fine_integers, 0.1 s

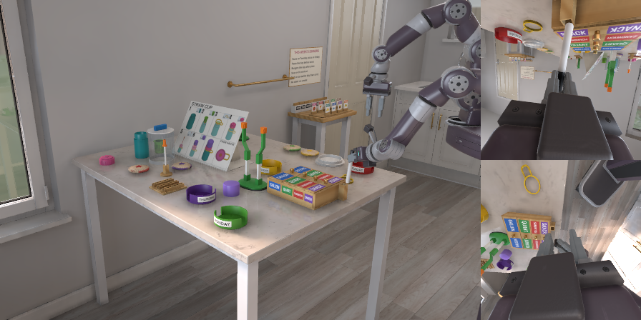R 345 -342 1219, 1 0 -100, -72 70 -1, 34. L 454 -276 1064, 9 -89 -44, 99 5 10, 13. Base. Camera 1243 1070 1555, -24 -92 -32, -97 25 0
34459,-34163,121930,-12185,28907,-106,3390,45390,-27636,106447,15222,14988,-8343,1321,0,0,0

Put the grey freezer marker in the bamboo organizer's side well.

34460,-34142,121931,-12187,28911,-97,3390,45909,-29555,105595,14327,15659,-8945,884,-8,2,1
